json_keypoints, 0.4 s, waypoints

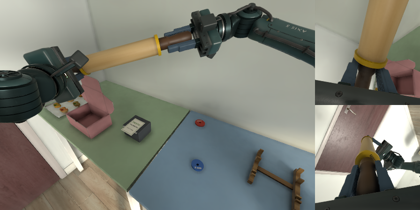R 509 -83 522, -1 97 -22, -74 -16 -65, 31. L 510 183 462, 99 -3 -11, -11 -25 -96, 32. Base. Head -6 34. Camera 118 -9 583, 82 -8 -57, -10 -100 0
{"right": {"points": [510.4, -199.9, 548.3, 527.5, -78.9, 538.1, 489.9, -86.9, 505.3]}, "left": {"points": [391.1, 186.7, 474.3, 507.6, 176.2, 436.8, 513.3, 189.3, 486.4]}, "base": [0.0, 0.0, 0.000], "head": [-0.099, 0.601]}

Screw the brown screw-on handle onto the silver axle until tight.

{"right": {"points": [509.8, -200.1, 549.8, 531.0, -78.0, 542.3, 483.9, -88.9, 501.1]}, "left": {"points": [390.0, 186.9, 475.4, 508.2, 180.2, 453.5, 510.4, 185.5, 473.2]}, "base": [-0.2, 0.7, 0.001], "head": [-0.107, 0.603]}
